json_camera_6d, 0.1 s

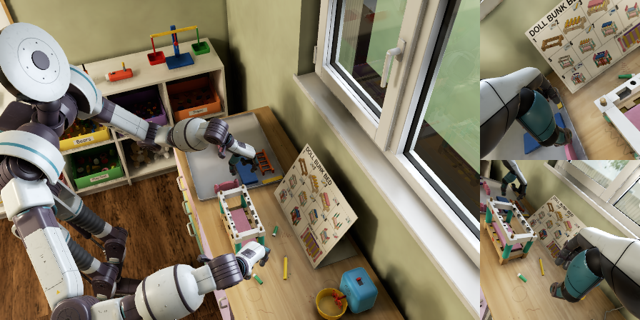R 44 353 1461, 14 60 79, 61 -68 41, 40, tips 22 28 153, 33 88 154, 9 88 154. L 15 45 1911, -4 71 70, -97 14 -20, 39, tips 22 -17 153, 22 -98 154, 8 -54 92. Base. Camera 1564, -5 -70 -71
{"right": {"position": [0.044, 0.353, 1.461], "rotation": [-0.782, -0.421, 0.460, 0.608, -0.679, 0.412], "gripper": 0.040, "thumb": [0.022, 0.028, 0.153], "index": [0.033, 0.088, 0.154], "middle": [0.009, 0.088, 0.154]}, "left": {"position": [0.015, 0.045, 1.911], "rotation": [0.240, 0.688, -0.685, -0.970, 0.141, -0.198], "gripper": 0.039, "thumb": [0.022, -0.017, 0.153], "index": [0.022, -0.098, 0.154], "middle": [0.008, -0.054, 0.092]}, "base": [0.000, 0.000, 0.000]}

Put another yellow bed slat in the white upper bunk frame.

{"right": {"position": [0.044, 0.354, 1.461], "rotation": [-0.782, -0.422, 0.459, 0.608, -0.678, 0.413], "gripper": 0.040, "thumb": [0.021, 0.028, 0.153], "index": [0.033, 0.088, 0.154], "middle": [0.009, 0.088, 0.154]}, "left": {"position": [0.029, 0.027, 1.963], "rotation": [0.231, 0.687, -0.689, -0.970, 0.113, -0.213], "gripper": 0.045, "thumb": [0.021, -0.013, 0.152], "index": [0.022, -0.103, 0.153], "middle": [0.008, -0.054, 0.093]}, "base": [0.000, 0.000, 0.000]}
